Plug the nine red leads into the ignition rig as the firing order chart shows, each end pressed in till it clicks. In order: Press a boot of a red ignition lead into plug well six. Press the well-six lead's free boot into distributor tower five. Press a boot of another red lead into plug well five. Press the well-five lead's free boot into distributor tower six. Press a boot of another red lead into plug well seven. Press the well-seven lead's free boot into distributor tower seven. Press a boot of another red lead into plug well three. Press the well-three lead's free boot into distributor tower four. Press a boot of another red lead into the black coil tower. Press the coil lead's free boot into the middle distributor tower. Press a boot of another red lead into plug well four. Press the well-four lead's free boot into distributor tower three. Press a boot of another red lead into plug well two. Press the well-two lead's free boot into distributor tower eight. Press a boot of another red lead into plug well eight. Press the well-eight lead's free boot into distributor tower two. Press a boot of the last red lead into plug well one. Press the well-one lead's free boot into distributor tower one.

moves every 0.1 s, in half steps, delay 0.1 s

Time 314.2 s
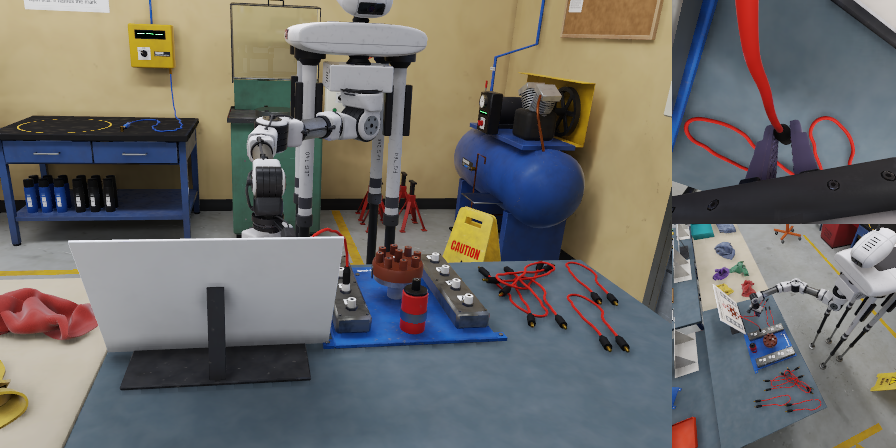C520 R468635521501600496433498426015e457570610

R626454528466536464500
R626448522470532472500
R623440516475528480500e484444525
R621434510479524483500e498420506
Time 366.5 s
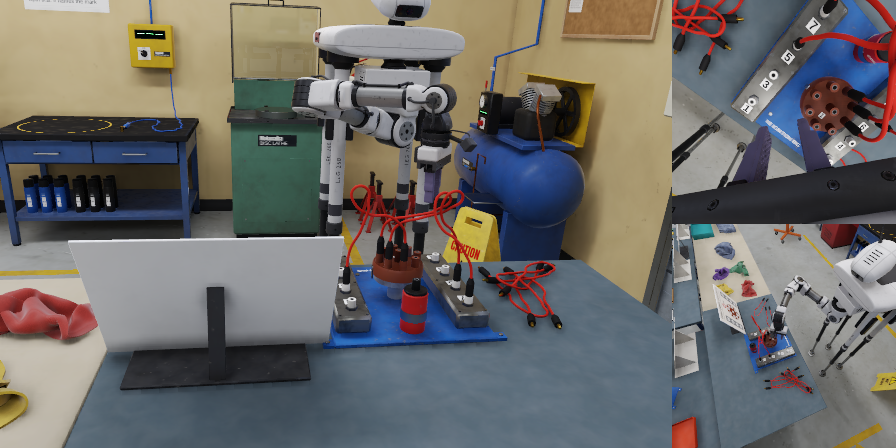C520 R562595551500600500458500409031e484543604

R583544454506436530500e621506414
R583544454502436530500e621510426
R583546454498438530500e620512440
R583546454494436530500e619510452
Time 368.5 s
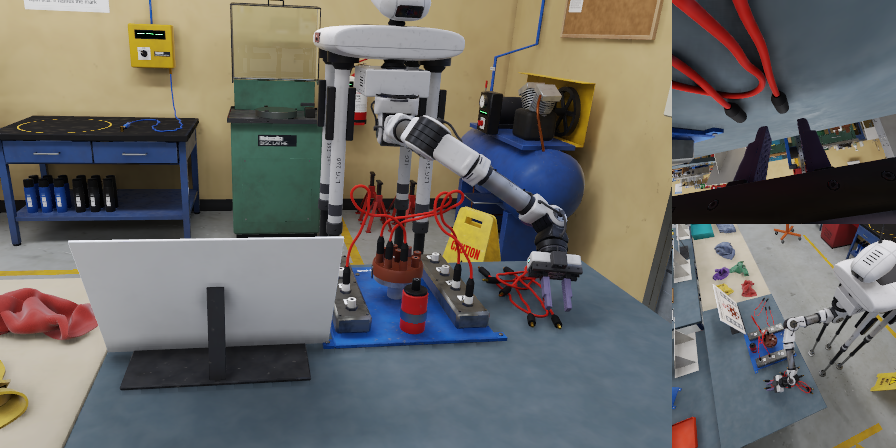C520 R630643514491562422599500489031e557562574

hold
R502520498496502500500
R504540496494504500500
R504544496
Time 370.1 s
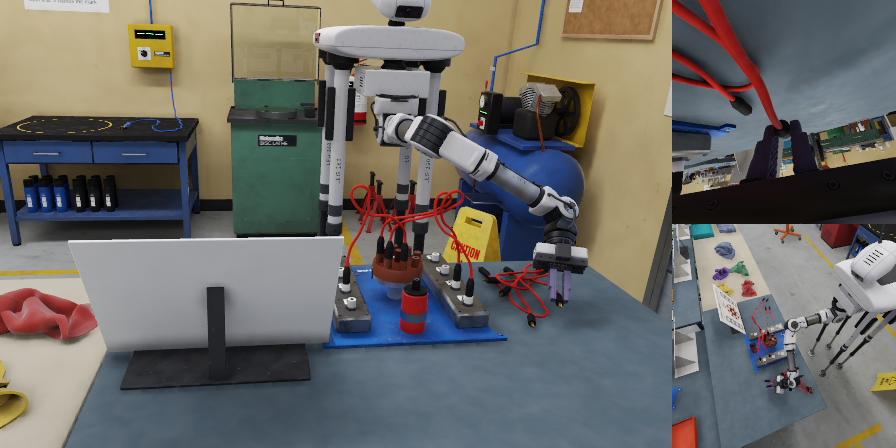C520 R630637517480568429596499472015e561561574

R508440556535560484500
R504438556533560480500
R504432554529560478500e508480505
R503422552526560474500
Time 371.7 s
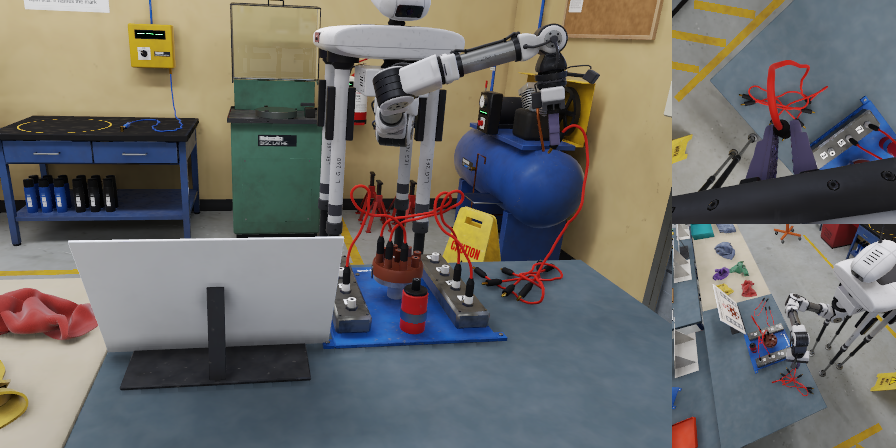C520 R630555562522597490463499407015e535534581

R497384516495522486500e507458522
R500404506
R500430502498502498500
R502462500
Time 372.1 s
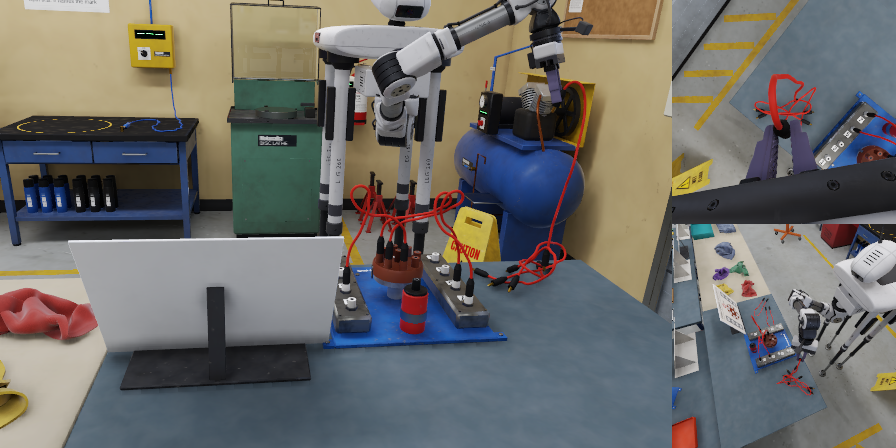C520 R629532565529594484451500413015e536525586

hold
R500500498
hold
hold
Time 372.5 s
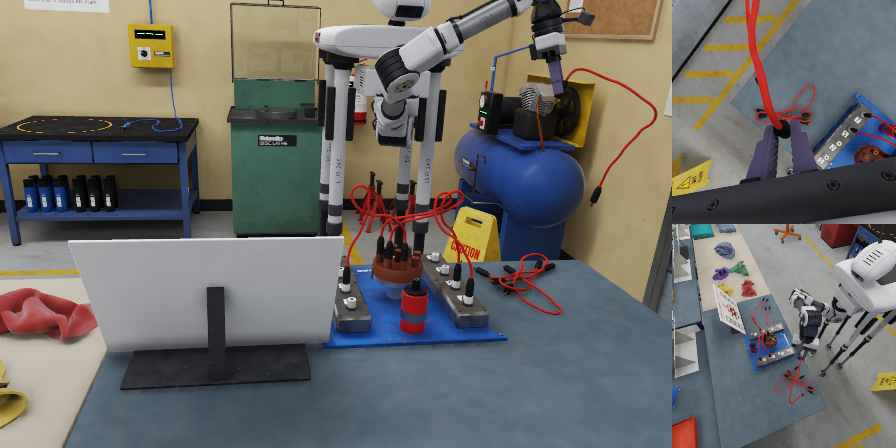C520 R629530565529594484451500413015e537524587

hold
hold
hold
hold
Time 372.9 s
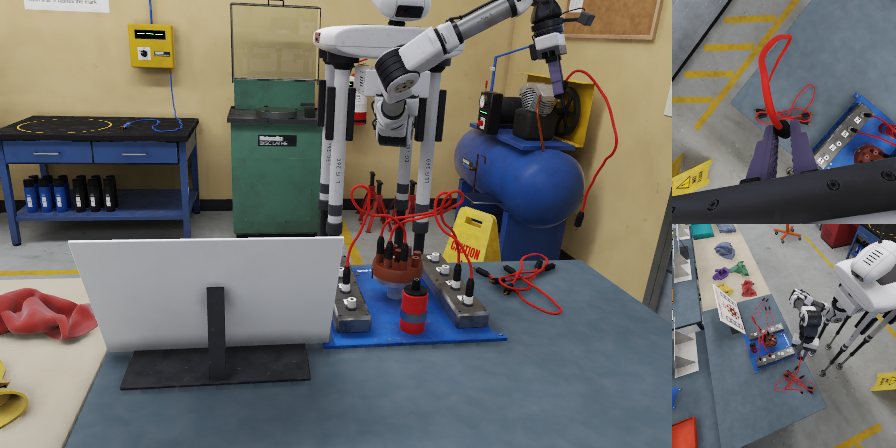C520 R629530565529594484451500413015e537524587

hold
hold
hold
hold
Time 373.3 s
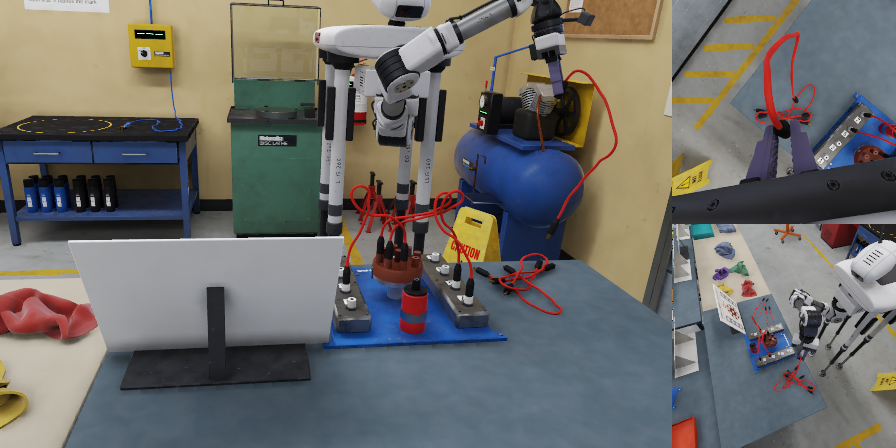C520 R629531565529594484451500413015e537524587

hold
hold
hold
hold
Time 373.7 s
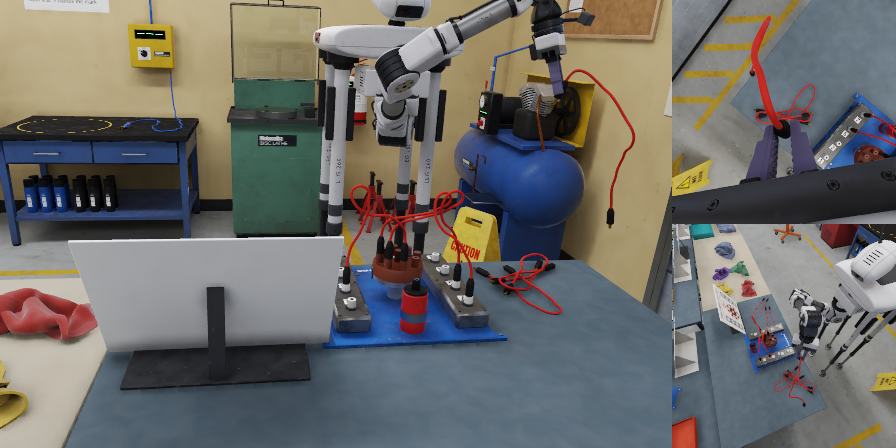C520 R629530565529594484451500413015e537524587

hold
hold
hold
hold
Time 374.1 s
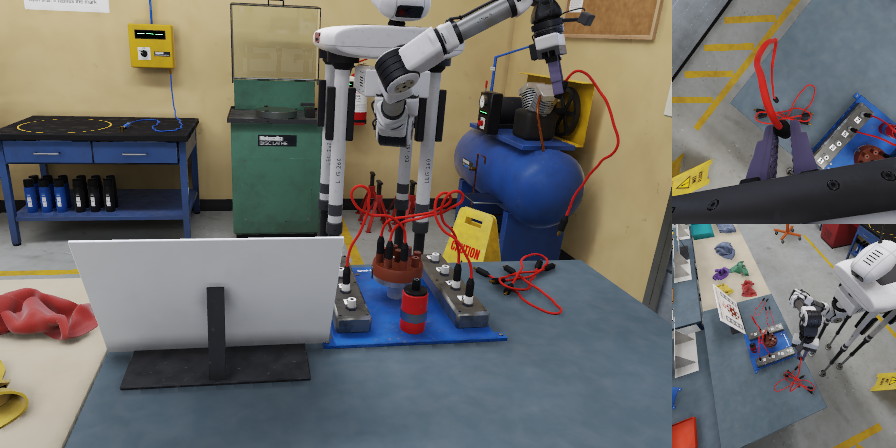C520 R629530565529594484451500413015e537524587

hold
hold
hold
hold
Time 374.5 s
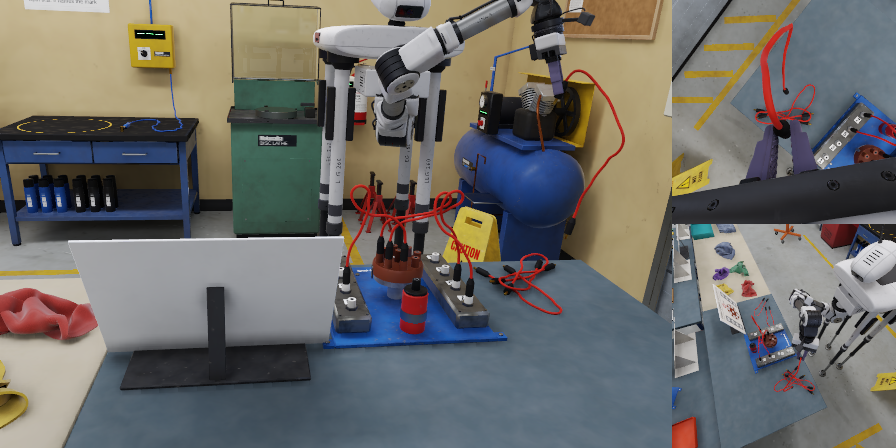C520 R629530565529594484451500413015e537524587

hold
hold
hold
hold
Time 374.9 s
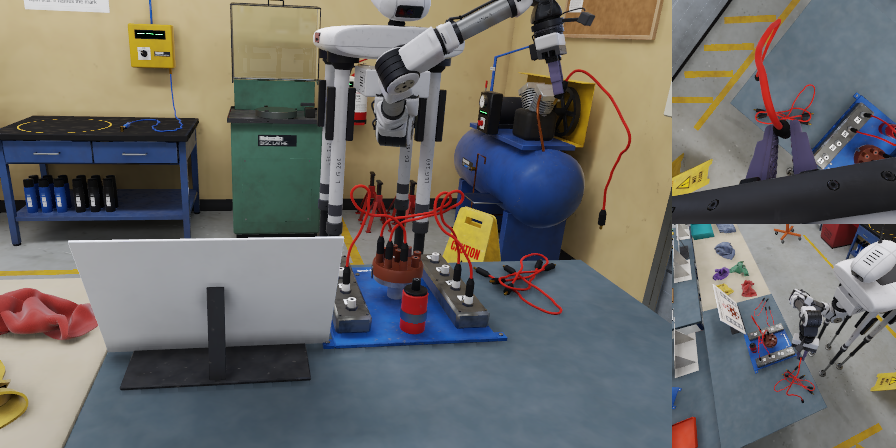C520 R629530565529594484451500413015e537524587

hold
hold
hold
hold
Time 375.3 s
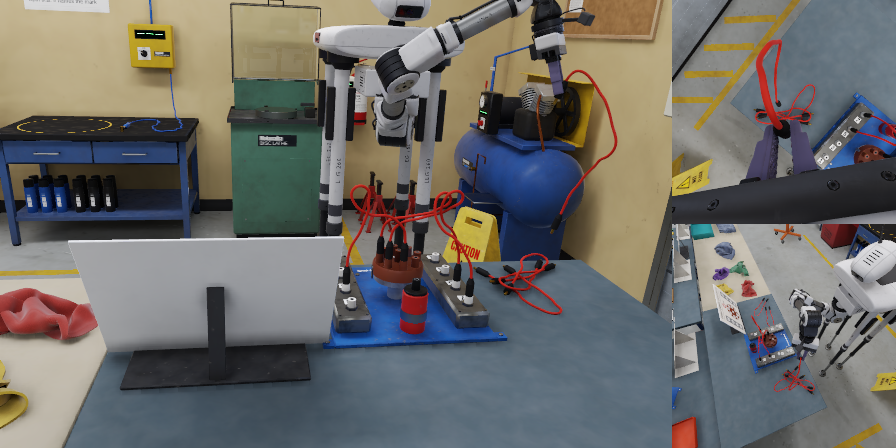C520 R629530565529594484451500413015e537524587

hold
hold
hold
hold
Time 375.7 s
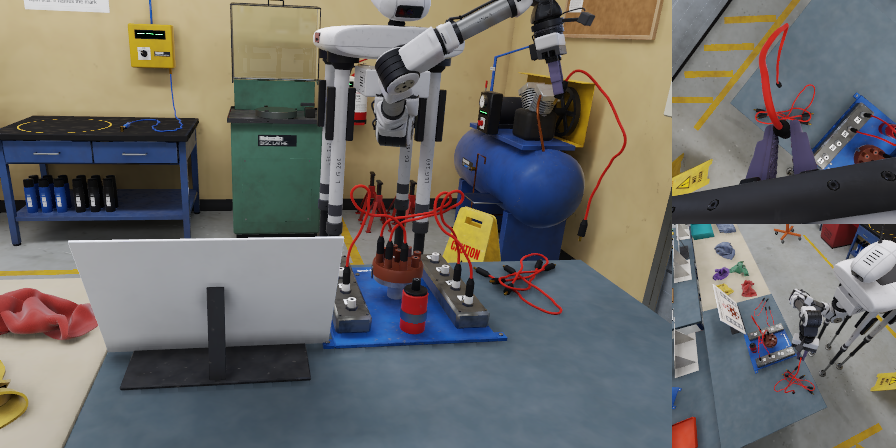C520 R629530565529594484451500413015e537524587

hold
hold
hold
hold
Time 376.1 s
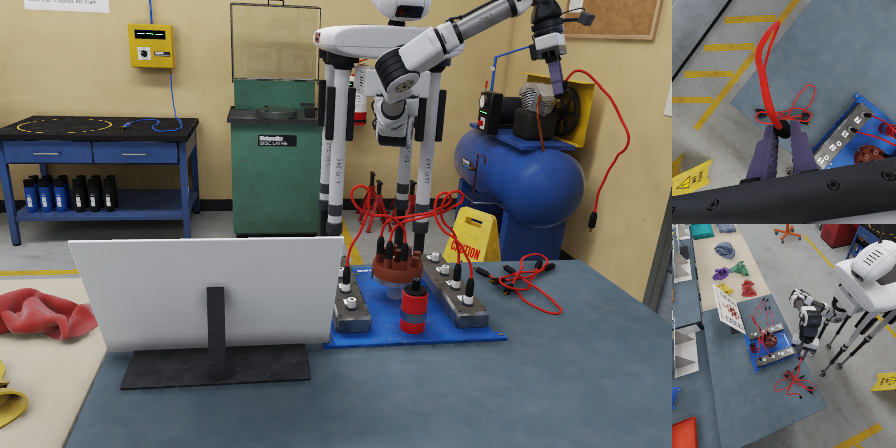C520 R629530565529594484451500413015e537524587

hold
hold
hold
hold
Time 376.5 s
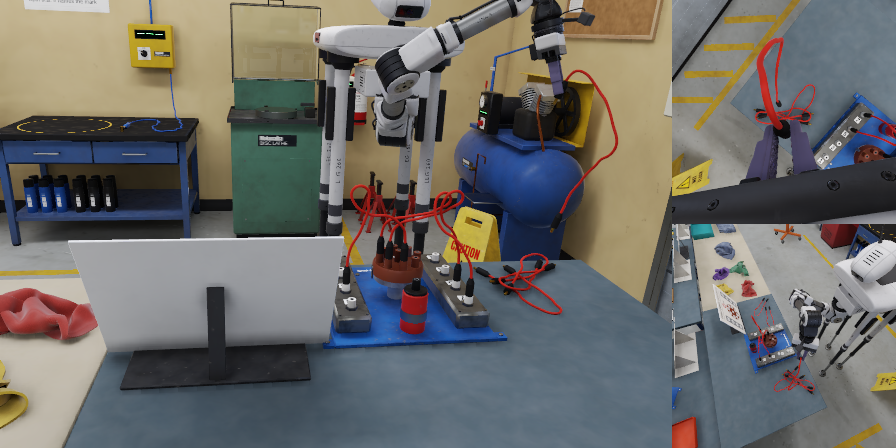C520 R629530565529594484451500413015e537524587

hold
hold
hold
hold
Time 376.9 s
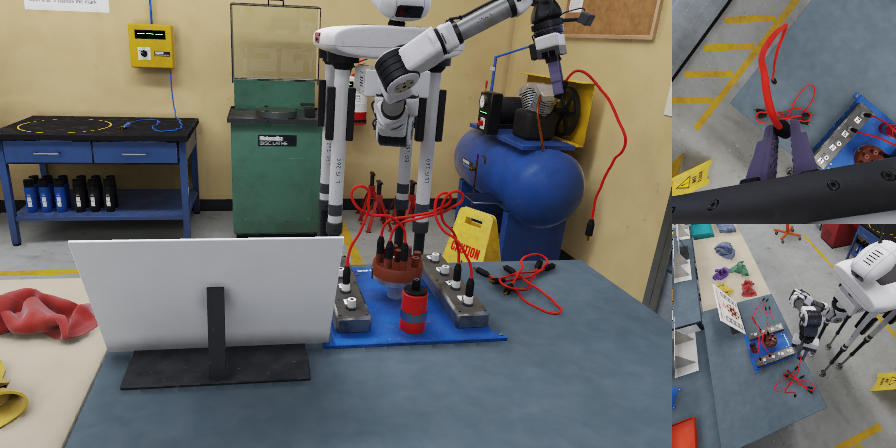C520 R629530565529594484451500413015e537524587

hold
hold
hold
hold
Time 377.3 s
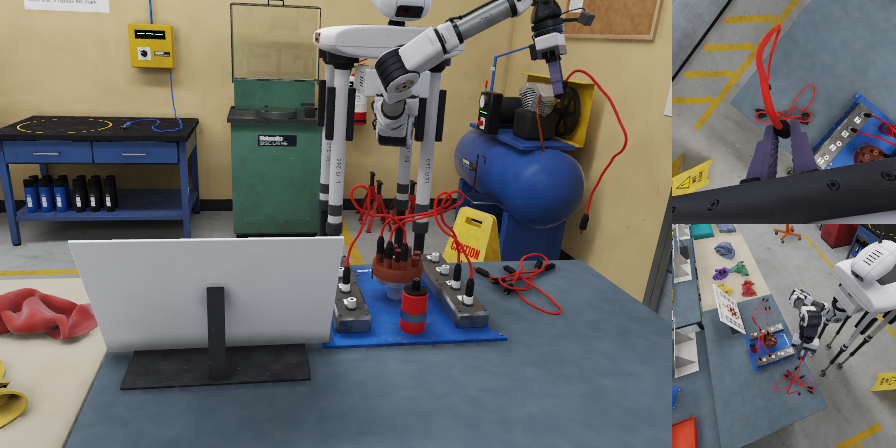C520 R629530565529594484451500413015e537524587

hold
hold
hold
hold
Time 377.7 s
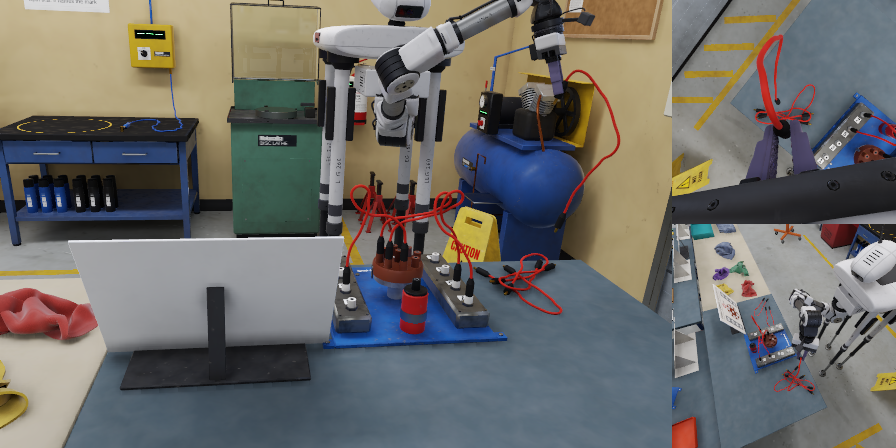C520 R629530565529594484451500413015e537524587

hold
hold
hold
hold
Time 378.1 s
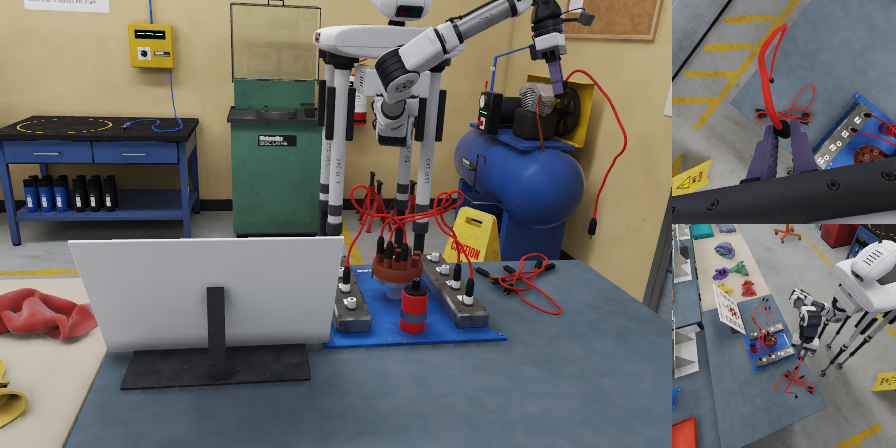C520 R629530565529594484451500413015e537524587

hold
hold
hold
hold
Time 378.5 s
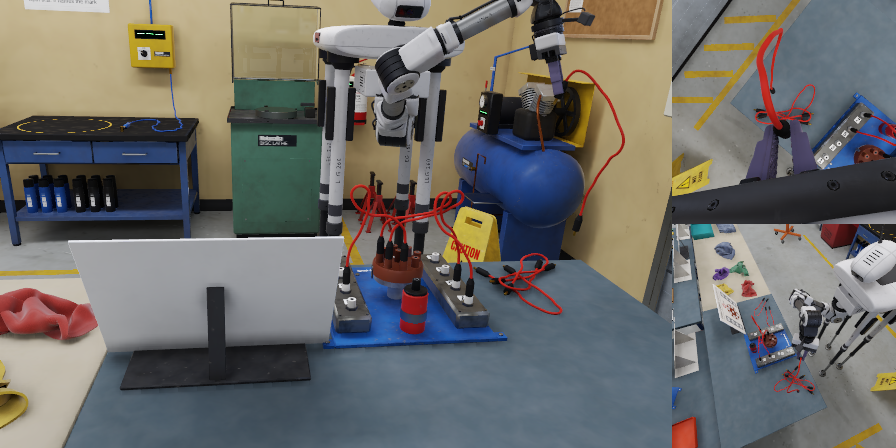C520 R629530565529594484451500413015e537524587

hold
hold
hold
hold
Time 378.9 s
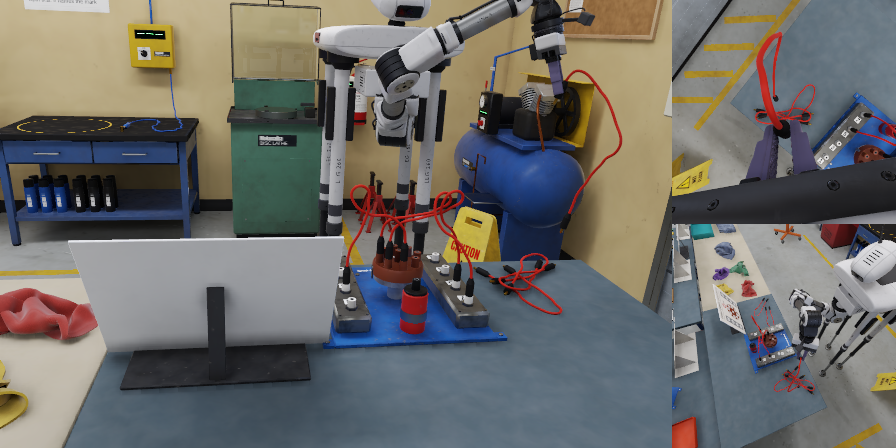C520 R629530565529594484451500413015e537524587

hold
hold
hold
hold
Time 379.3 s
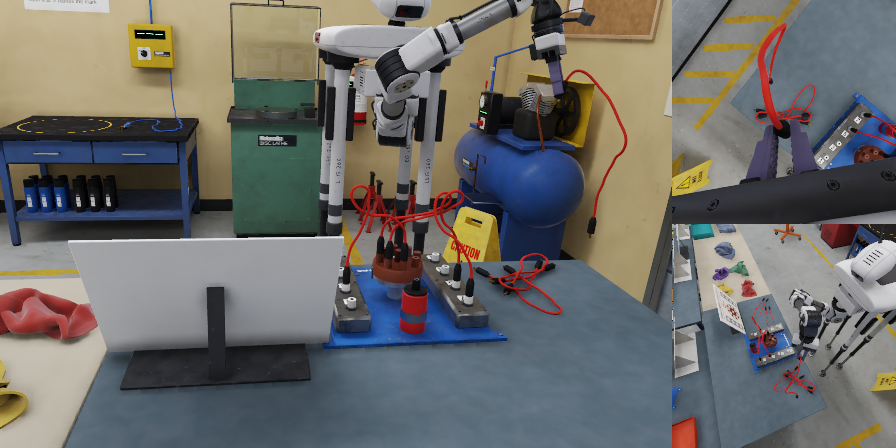C520 R629530565529594484451500413015e537524587

hold
hold
hold
hold
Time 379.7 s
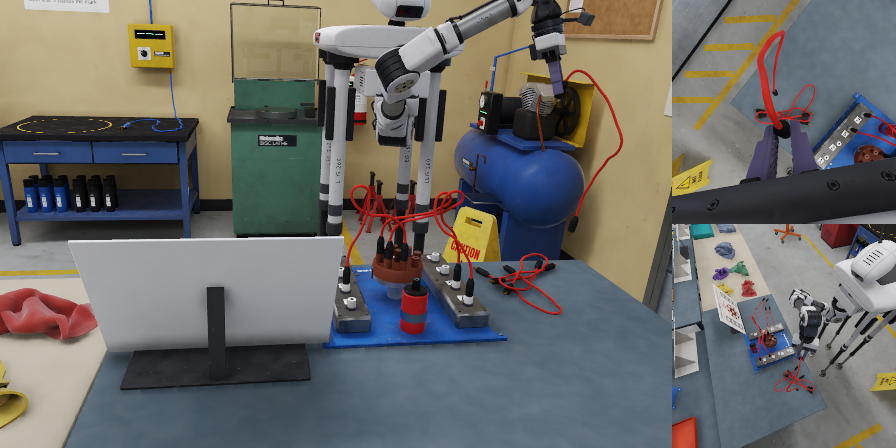C520 R629530565529594484451500413015e537524587

hold
hold
hold
hold
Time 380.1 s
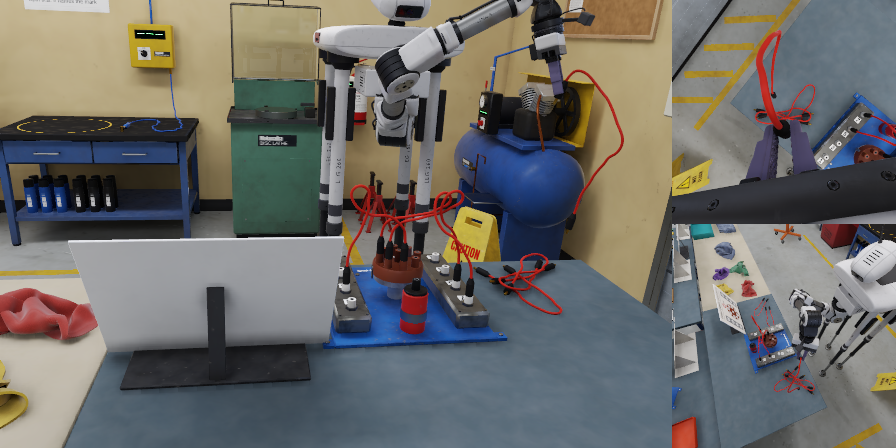C520 R629530565529594484451500413015e537524587

R506540498500514500500e497522486
R514582497500530500500e496544474
R514614495500540498500e488550475
R508624493498542498500e479542481
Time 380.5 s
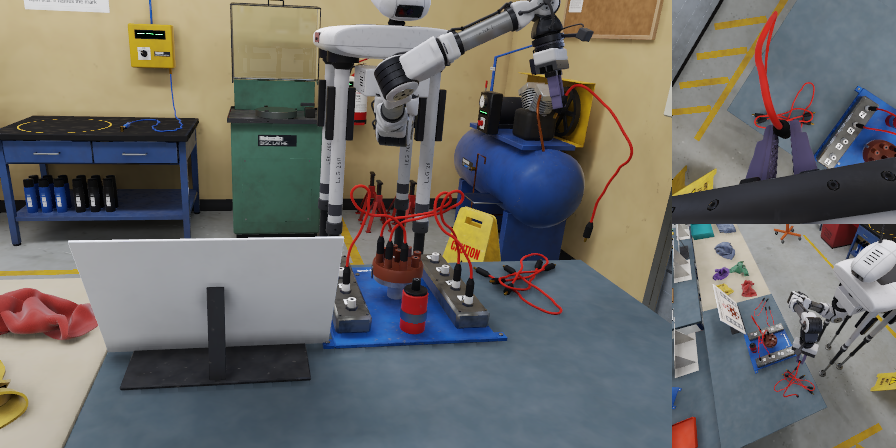C520 R632545564525594479436500423015e536530583

R489630493498538498500e465542486
R472626494498532496500e453544489
R449620493498524496500e431550494
R431610493496516496500e416552502
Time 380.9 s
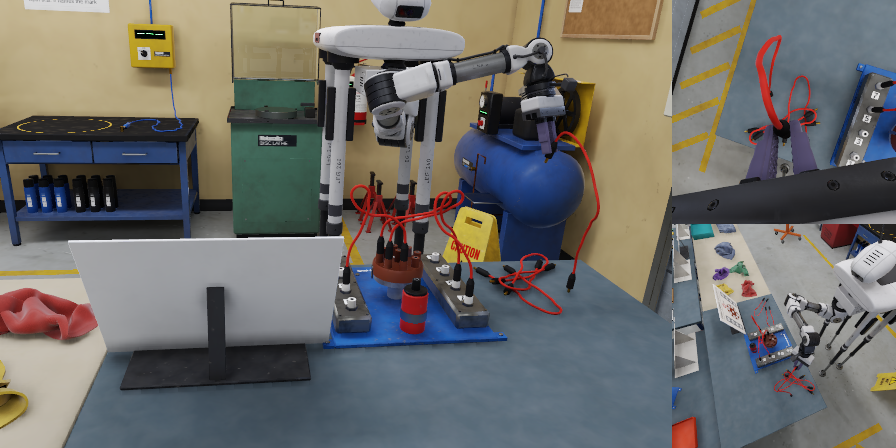C520 R626571563521593471420500440015e526540581

R411596492496506496500e399556513
R399582491494498494500e383562526
R389572491494490494500e375566542
R385566492494486496500e373572556
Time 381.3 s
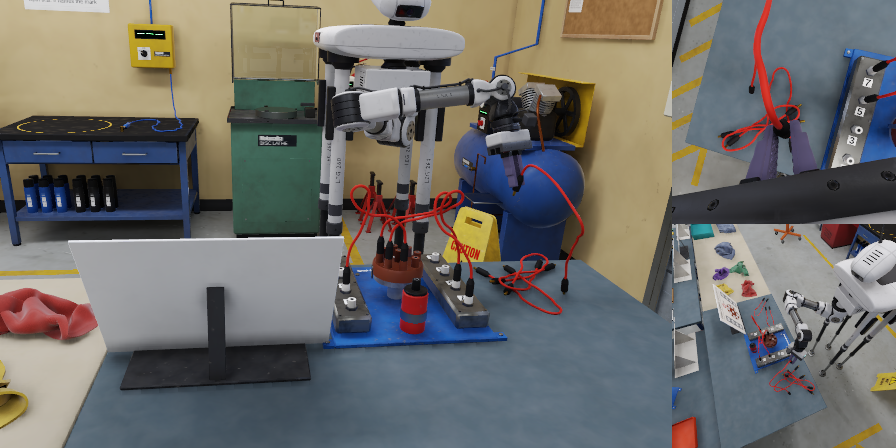C520 R609588561524591467419500441015e510549583

R383562490494486496500e374576572
R385562486494486494500e381582586
R390570479491484491500e392588597
R402576472489484489500
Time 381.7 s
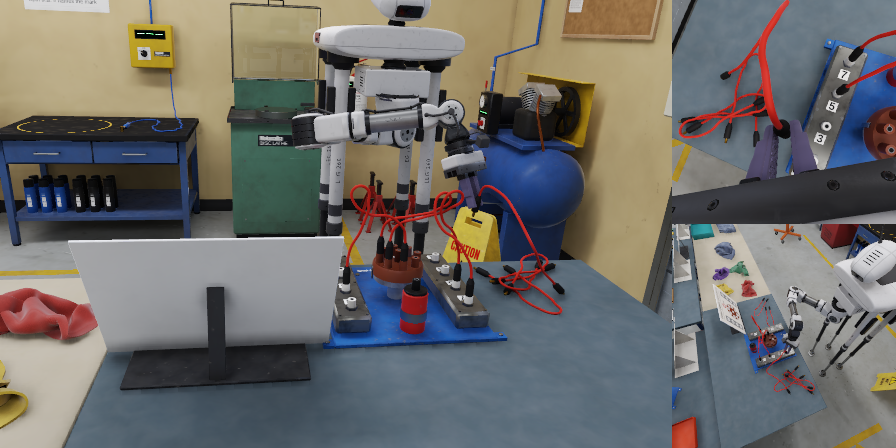C520 R585601558531589466426500433015e484565598

R427584461485484487500
R455586455485488485500
R480578465489492489500
R493560482494496494500e496542524
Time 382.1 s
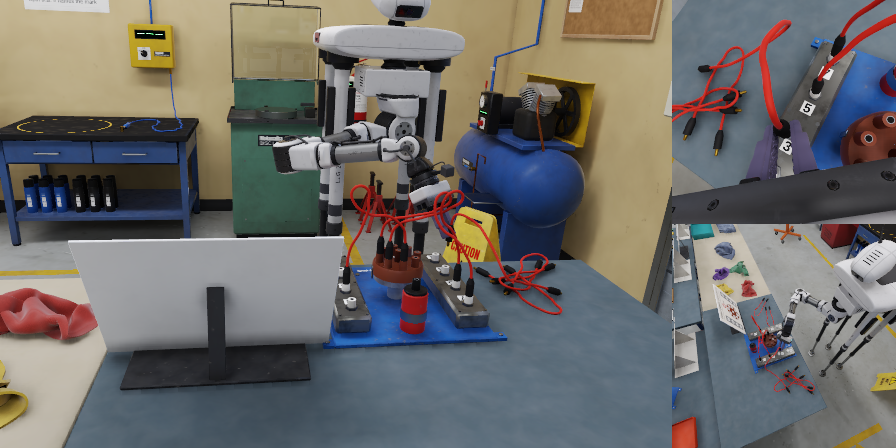C520 R571619550543582461433500426015e470586617

R498534496
hold
hold
hold
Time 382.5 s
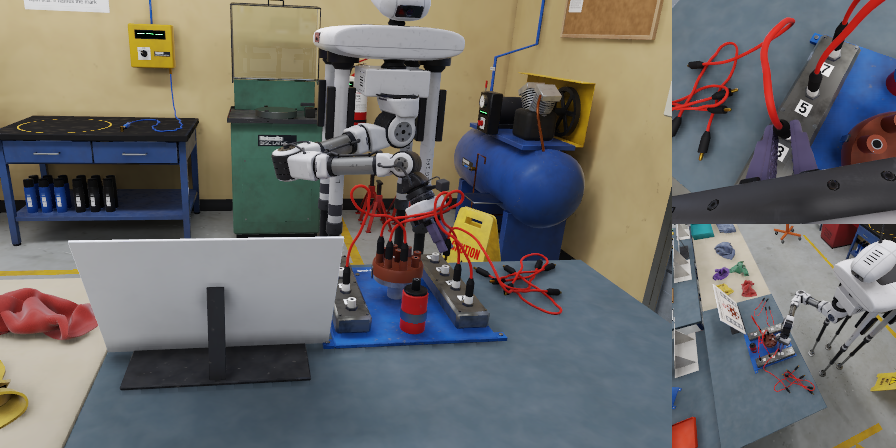C520 R571625549544580460434500425015e469592620

hold
hold
hold
R502512498500500498500
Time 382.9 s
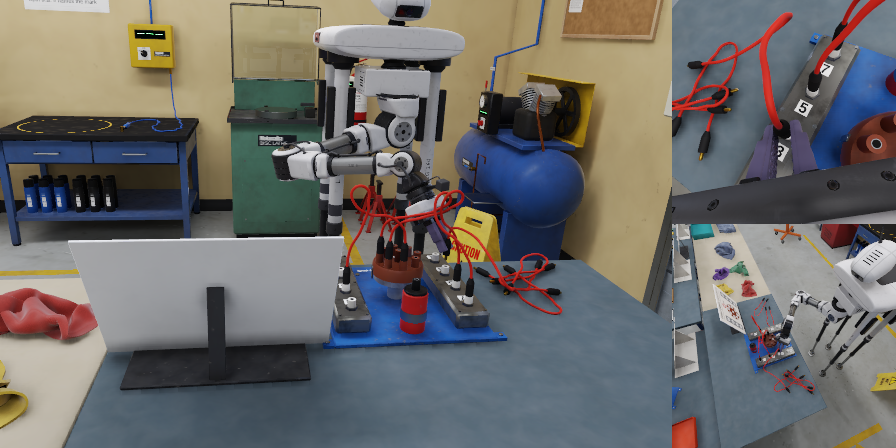C520 R571625549544580460434500425015e469591620

R504522498
R502524498
R500518500
R500518500
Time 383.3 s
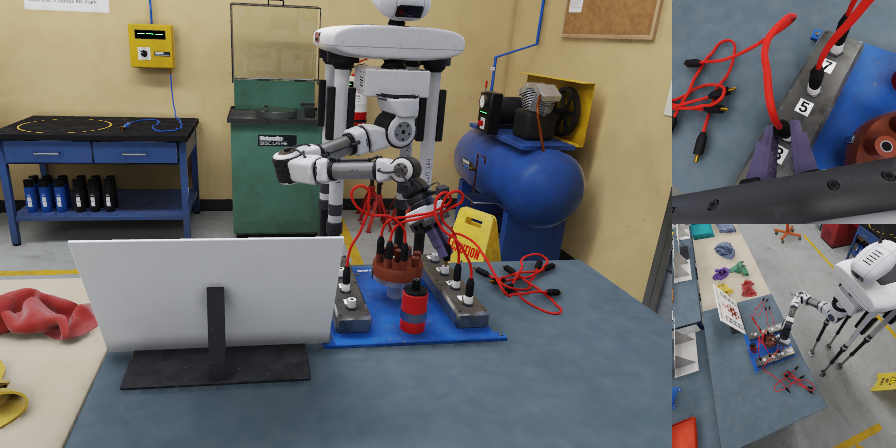C520 R571629548545580460434500425015e470594621

R502522500
R502530498
R504532498
R504528496
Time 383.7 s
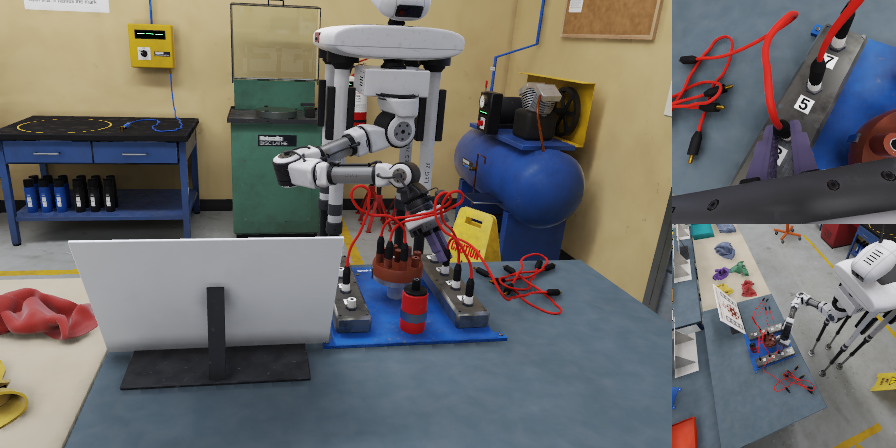C520 R571633549545579460434500425015e470597622

hold
R502510498
R502500500
R502498500
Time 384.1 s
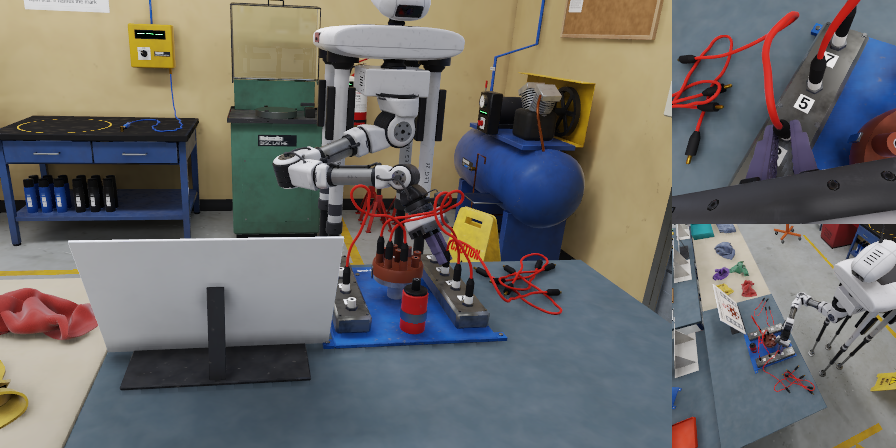C520 R571632549545579460434500425015e470597622

hold
hold
R502498500500500500510
hold
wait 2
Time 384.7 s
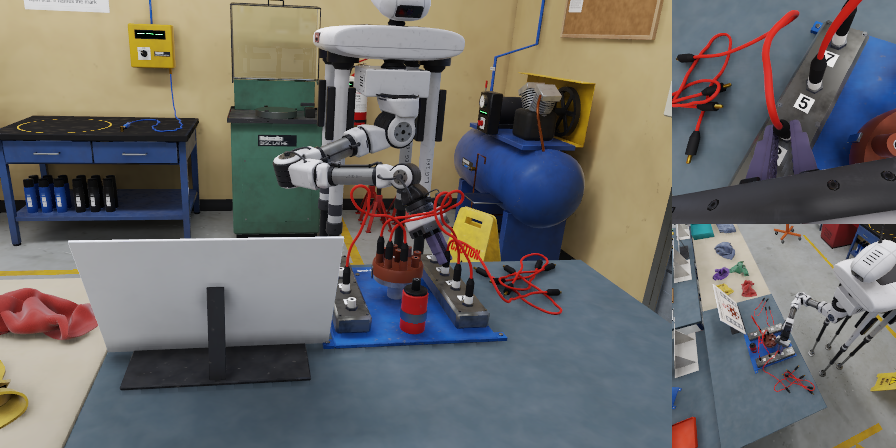C520 R571632549545580460434500425015e470597621

hold
hold
R490486507
R475462520502502500500e481474521
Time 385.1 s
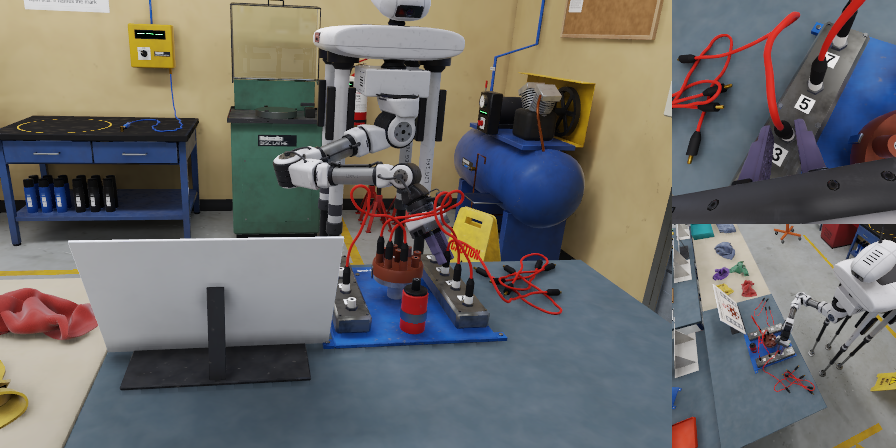C520 R571632549545580460434500425025e470597621

R472444530509514507500e482452505
R482442537519534517500e502424464
R516460529530548524500e536412407
R557488510536554526500
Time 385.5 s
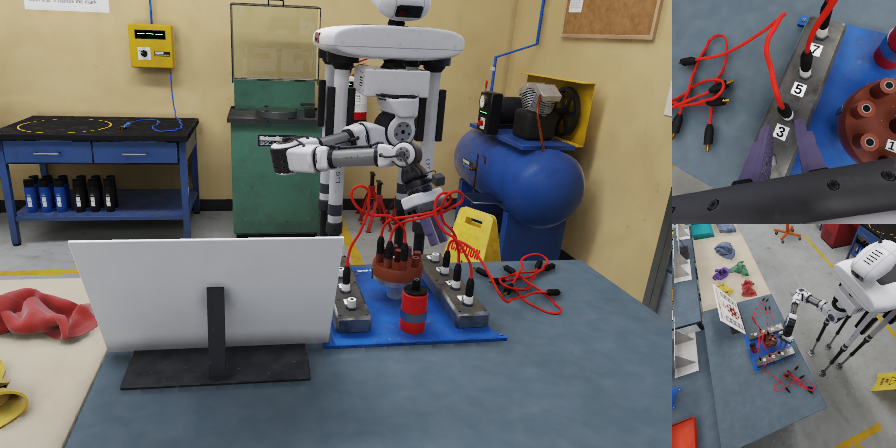C520 R568621556529588463420501440025e470583615

R586508494540556523507
R596516492541558519500
R594514492541558515500e641476390
R594514492543558511500e635490415
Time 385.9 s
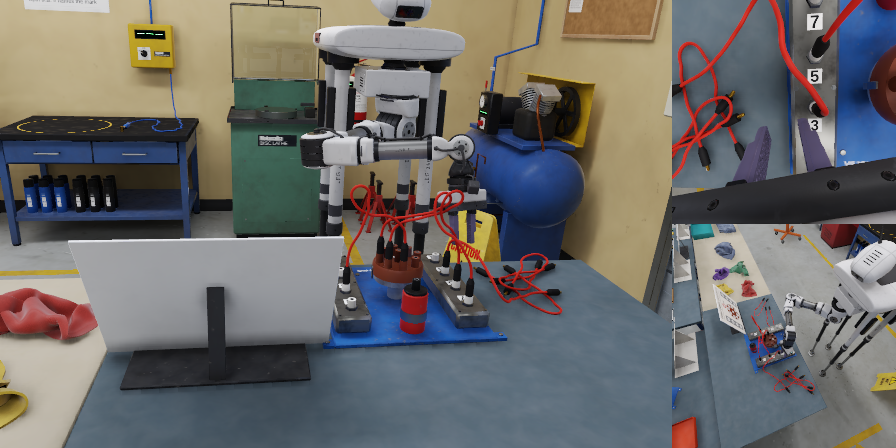C520 R585623555507598481404501473032e490576592

R594516492542558505500e620510438
R594518492544556501500e609524455
R594516492544556495500e598528467
R594516492542556491500e585536478
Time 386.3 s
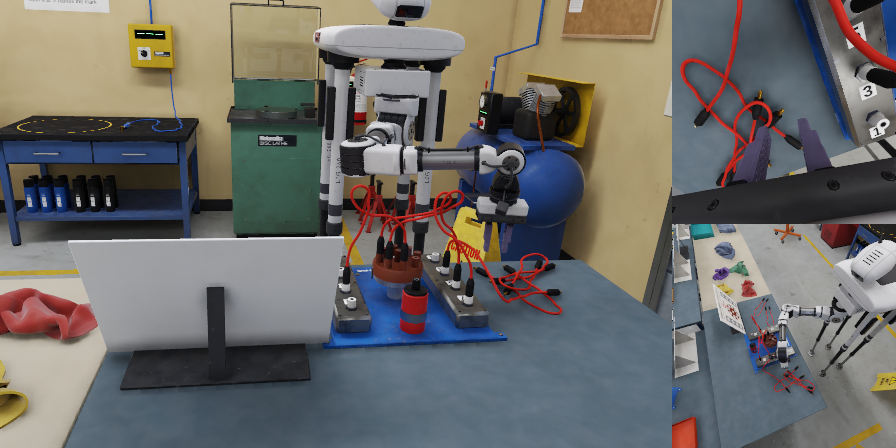C520 R604625553502599512401500514032e516576578

R594516492539558485500e569544487
R594516492539558481500e556546494
R594516492537556478500e542552501
R596516490534556474500e529558508
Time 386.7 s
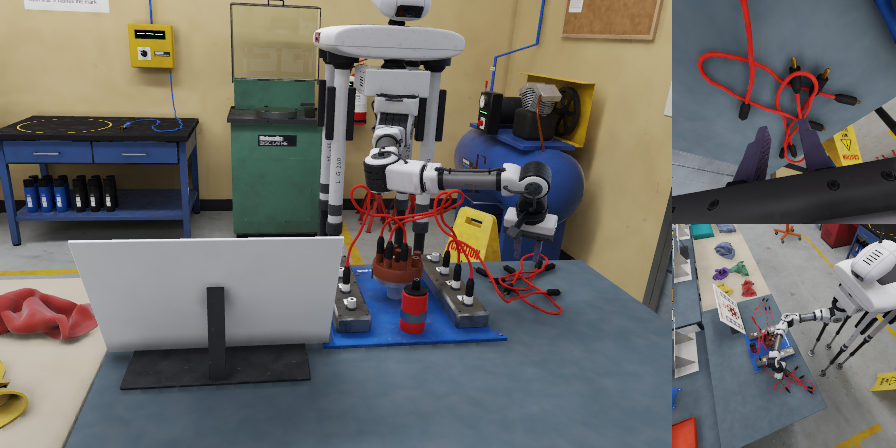C520 R624629551522591536415499553032e531584575

R586524490530556470500e509566513
R568540492526552468500e487572521
R544552495518542475500e476574528
R518556497509526483500e480562525
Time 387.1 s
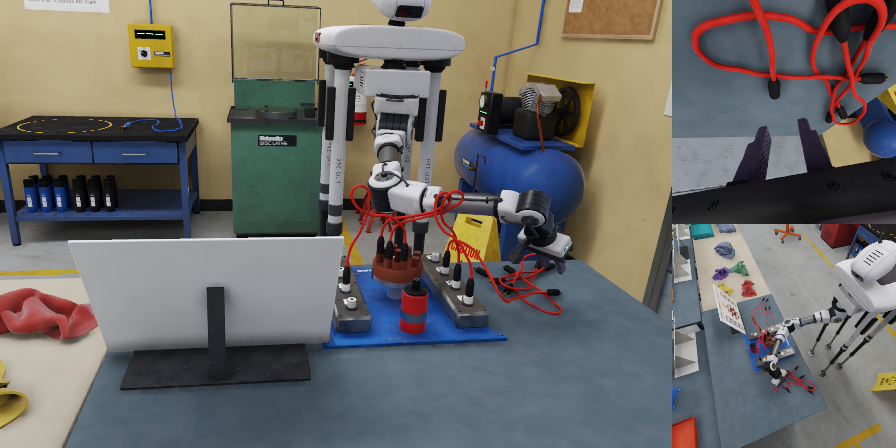C520 R640635550553575540440499580032e535597577

R504544500503512490500e485540517
R500522500500504496500e493518509
hold
R500500500
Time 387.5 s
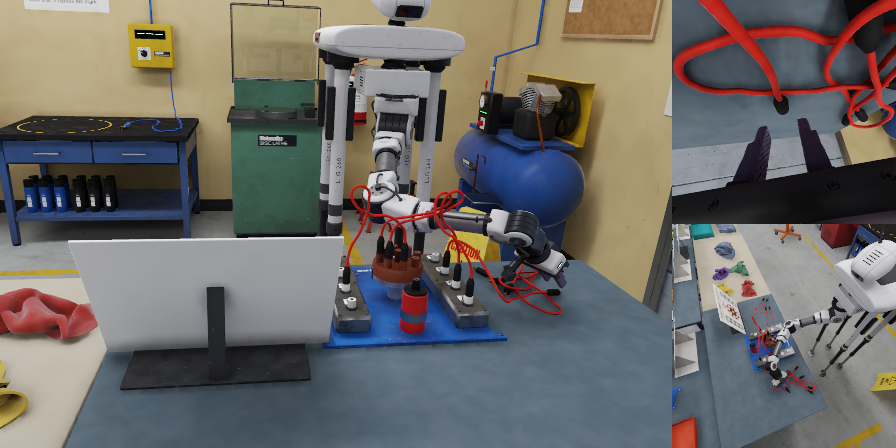C520 R641643549560571537447500585032e533606580

hold
hold
R498524502491506513500
R500546506486512525500
R502548506487510521500
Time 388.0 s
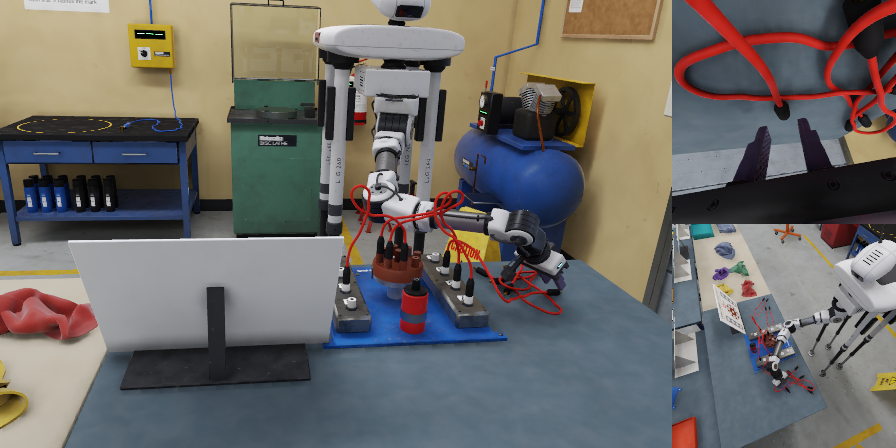C520 R641646550556576533450500586032e532606580

R504536504495504508468
R502520502498502502500
hold
hold
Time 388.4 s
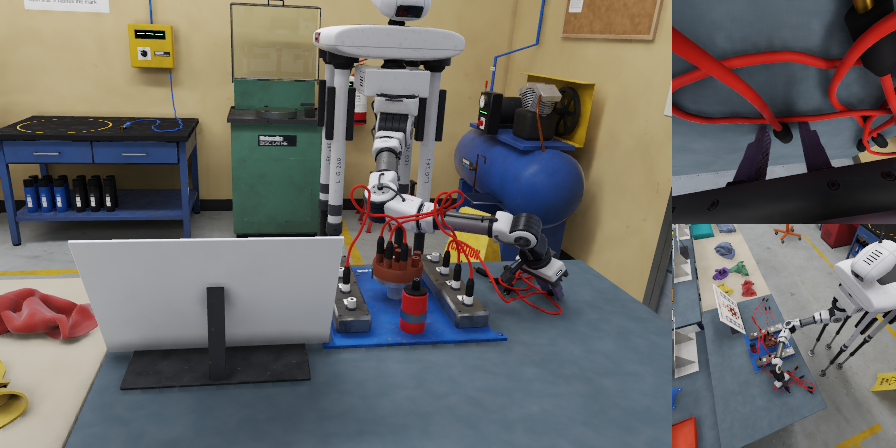C520 R641652551552581528453500588020e533606580

hold
hold
R502496498
R498462500500498500500e495476490
R488424505498496504500e487454485
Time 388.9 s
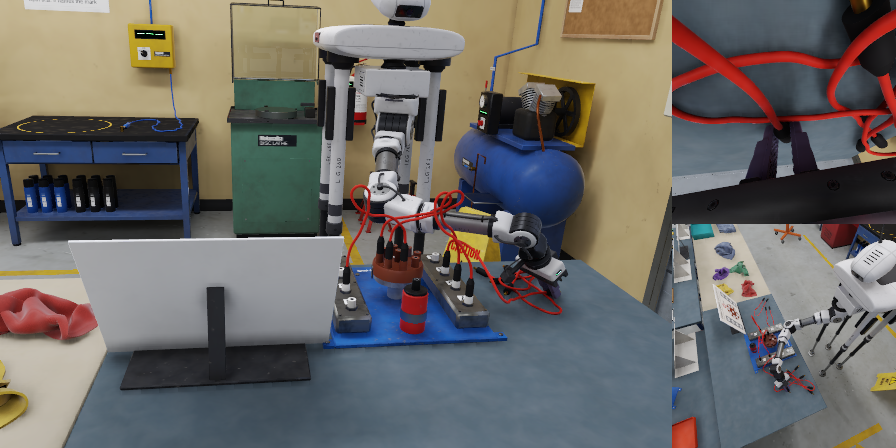C520 R642652551552581528453500588015e533606580

R455412519491484515500e473438484
R422424535484470525500e459430489
R395452547478460532500e444432496
R379474554474456534500e438438502
